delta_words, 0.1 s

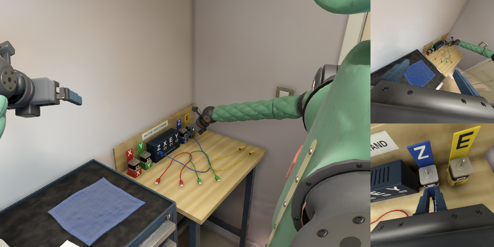R 11 824 1436, -52 76 39, 60 1 80, 15. L -310 278 637, 8 57 82, 99 -11 -2, 110. Base. Camera 887, -1 47 88, 100 1 0

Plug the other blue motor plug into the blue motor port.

R left 3 away 2 tipaway 0 close 14 L right 0 tipaway 0 B500500500
